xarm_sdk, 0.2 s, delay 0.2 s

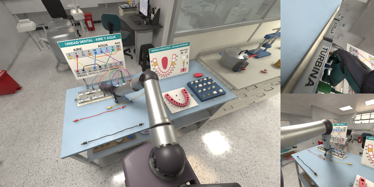R 793 185 863, 91 -15 -38, 17 99 2, 11, tips 17 28 106, 17 66 108, 6 43 73, -10 42 62, -22 39 57. Base. Camera 16 128 1605, 60 -21 -77, -33 -94 0
arm.set_servo_cartesian([793.2, 185.3, 862.6, 176.5, 67.5, 167.0])
arm.set_gripper_position(98)
arm.move_thumb(17.2, 28.4, 106.5)
arm.move_index(17.3, 65.7, 108.0)
arm.move_middle(6.4, 43.2, 73.1)
arm.move_ring(-10.0, 41.6, 62.4)
arm.move_little(-21.5, 39.0, 57.4)
base.move(0.0, 0.0, 0.0)

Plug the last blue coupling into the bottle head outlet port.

arm.set_servo_cartesian([719.3, 191.6, 900.5, 188.3, 64.2, 179.9])
arm.set_gripper_position(97)
arm.move_thumb(17.2, 28.5, 106.5)
arm.move_index(17.6, 65.7, 108.2)
arm.move_middle(6.3, 43.1, 73.3)
arm.move_ring(-9.9, 41.4, 65.4)
arm.move_little(-21.5, 39.0, 59.4)
base.move(0.1, -0.1, 0.0)
